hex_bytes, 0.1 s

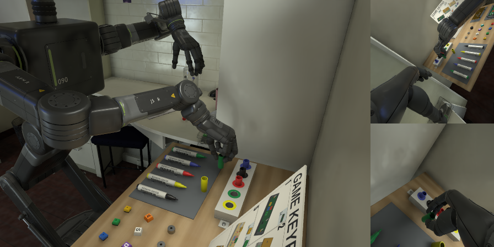R 113 437 652, 7 100 -2, 97 -7 -25, 11, tips 15 32 124, 24 57 125, 6 58 125, -10 40 61, -21 40 55. L -4 247 935, 0 100 -1, -60 1 80, 96, tips 15 12 123, 21 -106 124, 4 -106 125, -13 -107 122, -28 -104 102. Base. Camera 513, 0 45 89, 100 -1 0

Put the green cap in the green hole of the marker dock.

70B8787C17BE7F7801FFF800800800800800800800800800800800800800800800800800800800800800000800800800800800800800800800800800800800800800800800800
